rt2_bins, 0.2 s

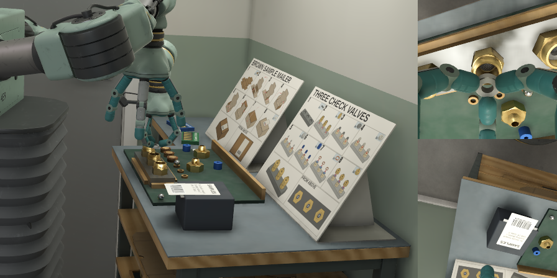R 403 -135 256, 0 0 -100, 0 100 0, 142, tips 0 -82 147, 71 41 147, -71 41 147. L 401 330 83, 0 0 -100, -49 87 0, 18, tips 0 17 132, 15 -8 132, -15 -8 132. Base. Camera 502 -1451 572, 2 97 -25, 100 0 7

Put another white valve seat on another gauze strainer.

0 128 128 128 128 128 128 0 128 128 128 128 128 128 128 128 128 128 128 122 128 128 128 249 128 128 128 128 128 128 128 128 128 128 128 128
